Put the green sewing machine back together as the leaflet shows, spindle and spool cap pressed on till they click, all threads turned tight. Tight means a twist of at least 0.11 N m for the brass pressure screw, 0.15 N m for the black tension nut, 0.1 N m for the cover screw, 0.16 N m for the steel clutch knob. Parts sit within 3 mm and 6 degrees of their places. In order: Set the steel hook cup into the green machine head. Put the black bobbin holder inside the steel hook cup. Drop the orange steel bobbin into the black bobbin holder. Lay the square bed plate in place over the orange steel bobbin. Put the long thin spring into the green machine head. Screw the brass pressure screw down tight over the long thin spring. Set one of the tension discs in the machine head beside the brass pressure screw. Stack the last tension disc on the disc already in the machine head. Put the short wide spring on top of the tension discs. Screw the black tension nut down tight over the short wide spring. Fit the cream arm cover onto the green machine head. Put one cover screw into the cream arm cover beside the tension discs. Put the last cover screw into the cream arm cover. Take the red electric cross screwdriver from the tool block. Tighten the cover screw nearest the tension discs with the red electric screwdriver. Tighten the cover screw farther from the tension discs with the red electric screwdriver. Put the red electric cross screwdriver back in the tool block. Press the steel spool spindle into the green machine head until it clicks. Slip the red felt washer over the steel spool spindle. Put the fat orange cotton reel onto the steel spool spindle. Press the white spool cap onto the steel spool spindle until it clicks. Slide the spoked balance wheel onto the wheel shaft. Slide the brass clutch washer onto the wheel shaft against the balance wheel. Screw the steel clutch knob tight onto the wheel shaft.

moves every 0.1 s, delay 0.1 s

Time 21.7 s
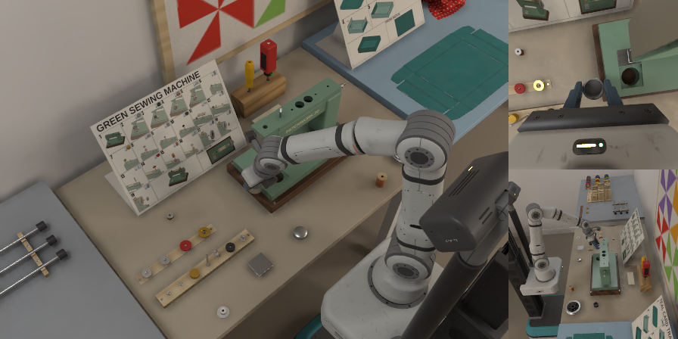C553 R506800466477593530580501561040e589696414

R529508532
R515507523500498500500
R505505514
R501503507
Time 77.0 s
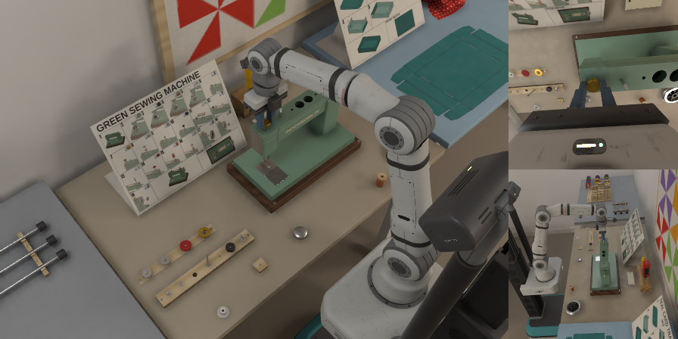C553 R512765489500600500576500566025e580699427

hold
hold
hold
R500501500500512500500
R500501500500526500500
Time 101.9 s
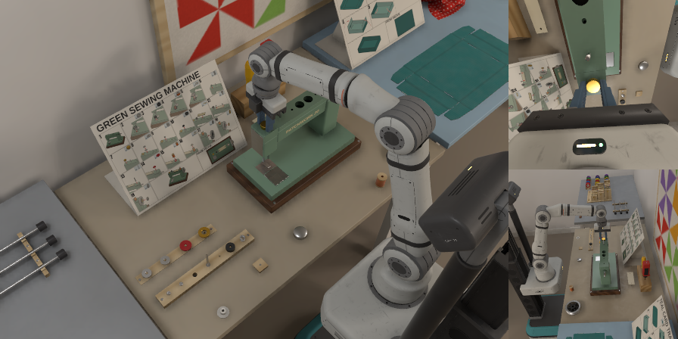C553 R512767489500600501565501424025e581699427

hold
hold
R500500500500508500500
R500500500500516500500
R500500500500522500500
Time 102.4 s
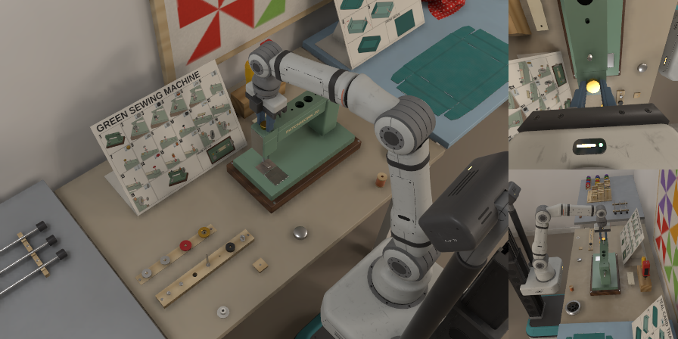C553 R512767489500600501564501423025e580699427

R500500500500522500500
R500500500500515500500
hold
hold
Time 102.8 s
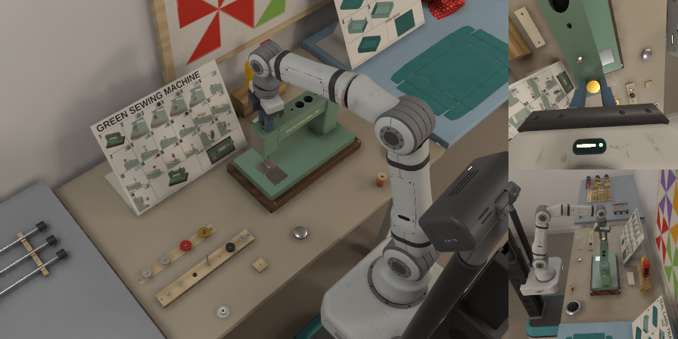C553 R512767489500600500543501410026e580699427

hold
R500500500500500500510
hold
hold
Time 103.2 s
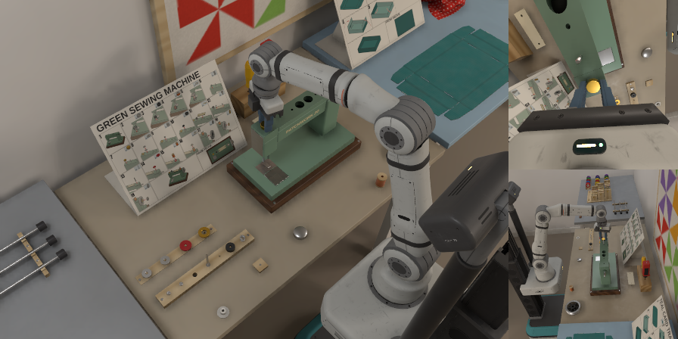C553 R512767489500600500542501409030e580699427

hold
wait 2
R500492500500500500504
R500485500
R499484499500498500500
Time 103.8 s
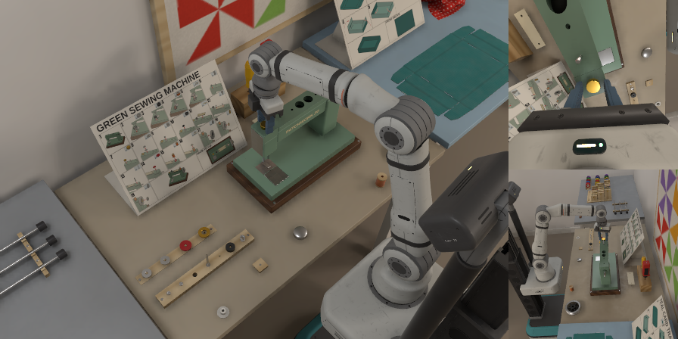C553 R512767489500600500542500409039e580699427

R497489497500495500500
R490494491500489500500
R482498484500483500500
R468507473500474500500
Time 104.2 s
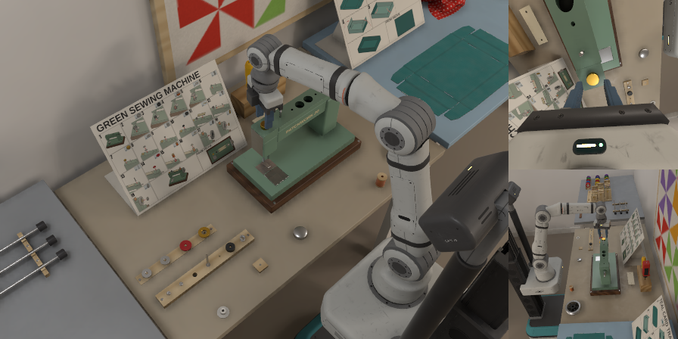C553 R510762488500600501548501412039e580699426

R458515465500467500500
R452523460499464500500
R452527460499464500500
R453531461500466500500
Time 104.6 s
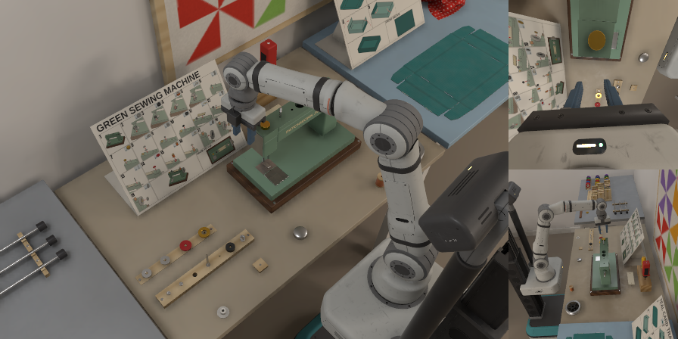C553 R495767475500600500580500440039e573701425

R453533460500468500500
R454534460499469500500
R454534462499470501500
R455535462499471501500
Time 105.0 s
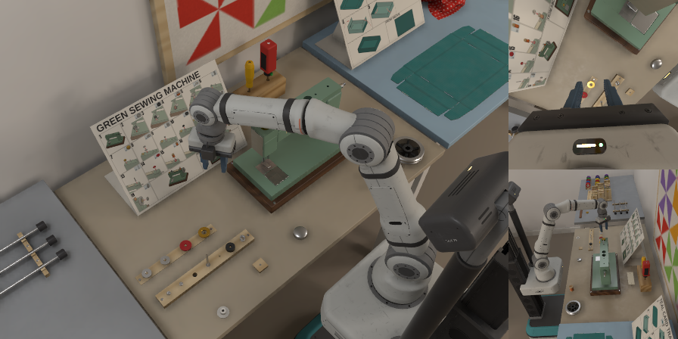C553 R476780459501600500598499482039e560706424

R455536462500472501500
R455538463500473500500
R456538463500473500500
R457539464499473501500
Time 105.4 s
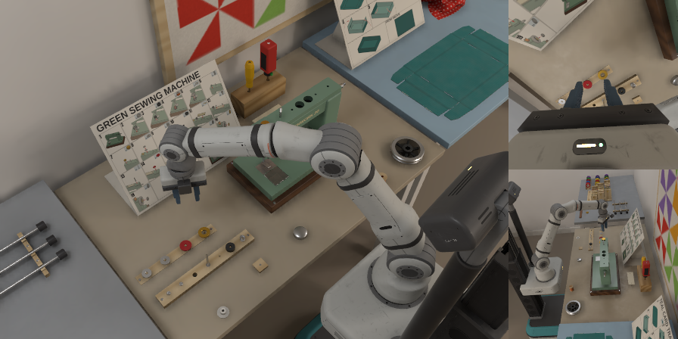C553 R458794443500600500598499522039e545715421

R458538465499473501500
R465533471500477501500
R473526478500482500500
R484517486500488501500
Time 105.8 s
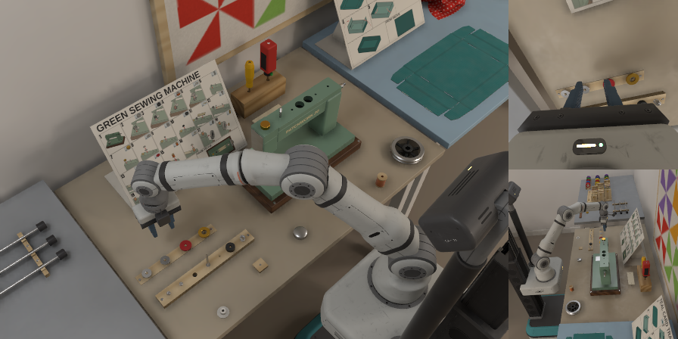C553 R441809429500600500583499556039e530727416

R490510492499493501500
R496504497
R499501500500499500500
hold
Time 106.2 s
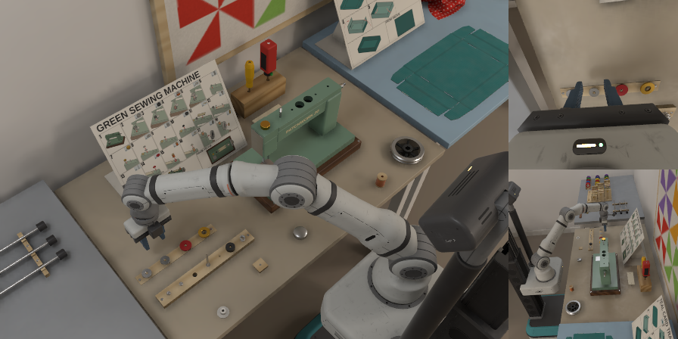C553 R436814425500600500576500565039e525732415

hold
hold
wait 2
R503503496
R507508491
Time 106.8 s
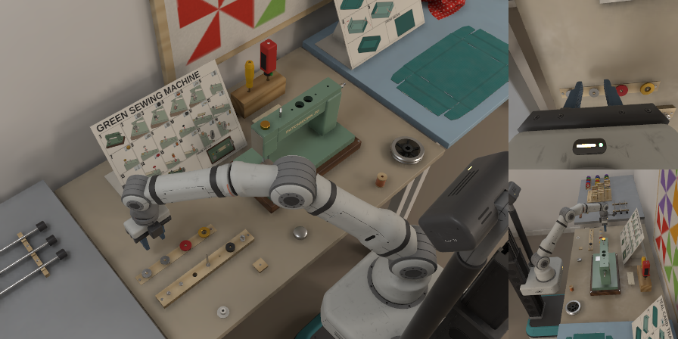C553 R436814425500600500575500566039e525732415

R512513485
R514517483
R513518484
R511518487
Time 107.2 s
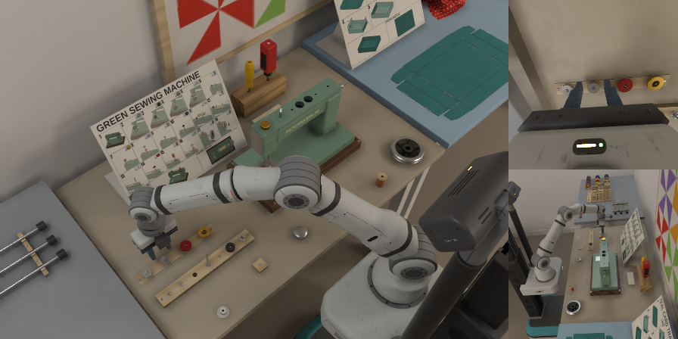C553 R441820420500600500575500566039e527730412

R506513493
R502507497
hold
hold
